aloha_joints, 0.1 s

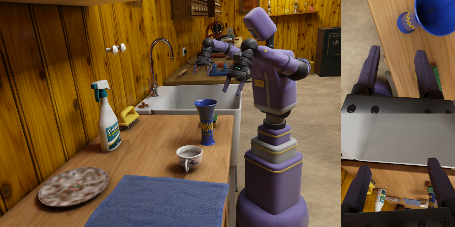R joints 71 116 -39 128 113 -79 -26, 267 -319 457, 40 9 -91, -67 71 -22, 68. L joints 106 39 -66 70 64 -90 50, 538 233 501, 58 9 -81, 37 -92 17, 41. Torso joints 270. Camera 1198 953 761, -46 -83 -33, -86 51 -9
[1.850, 0.686, -1.148, 1.220, 1.111, -1.571, 0.870, 0.61, 1.248, 2.025, -0.685, 2.226, 1.971, -1.374, -0.451, 1.00, 0.270]

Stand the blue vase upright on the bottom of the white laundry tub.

[1.868, 0.609, -1.149, 1.111, 1.015, -1.467, 0.908, 0.58, 1.321, 2.053, -0.776, 2.229, 1.982, -1.297, -0.631, 1.00, 0.270]
